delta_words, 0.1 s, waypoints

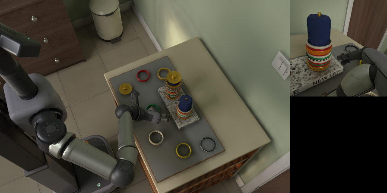R 17 1211 561, 40 74 53, 84 -7 -54, 81, tips 13 -8 104, 20 86 105, 6 86 105, -8 34 55. Base. Camera 2117, -4 88 47, 100 5 0

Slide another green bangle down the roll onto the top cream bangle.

R left 48 down 41 away 24 ccw 1t500500500i500500500m500500500r500500500 B500500500
